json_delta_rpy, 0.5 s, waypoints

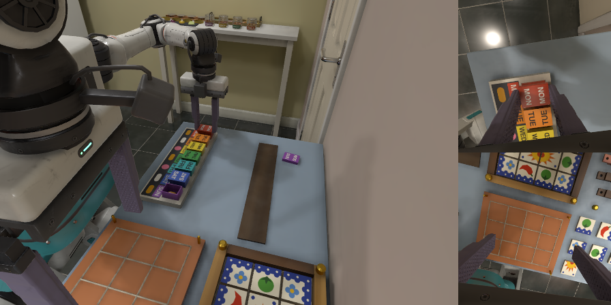R 318 -209 224, 0 0 -100, 0 -100 0, 128. L 314 336 48, 0 0 -100, 99 -11 0, 46. Base. Camera 474 -357 504, -9 78 -62, 99 14 3

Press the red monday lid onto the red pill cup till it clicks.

{"right": {"position": {"x": -0.3, "y": 0.4, "z": -0.3}}, "left": {"position": {"x": -0.4, "y": 0.5, "z": -14.3}, "grip": 0.28}, "base": {"forward": -0.5, "left": -0.1, "turn_left": 0.0}}
